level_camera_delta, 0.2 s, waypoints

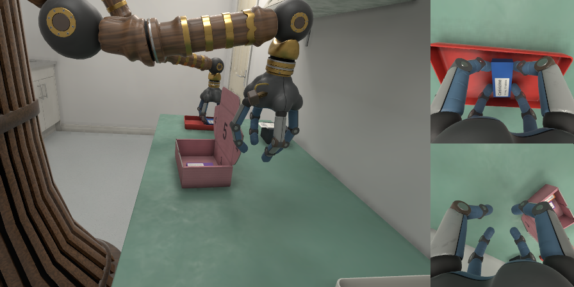R 134 223 592, -5 99 10, -20 -11 97, 64, tips 0 -42 179, 41 0 179, 0 41 179, -42 0 179. L 12 380 1327, 0 100 -1, 53 0 85, 66, tips 0 43 178, 41 -1 179, 1 -43 178, -41 1 178. Base. Camera 1266, 3 36 93, 100 -9 0

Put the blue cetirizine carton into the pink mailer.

R500500500500501500501t500500500i500500500m500500500r500500500 L500470500500500500482t500492497i488503496m499510497r511499497 B500500500
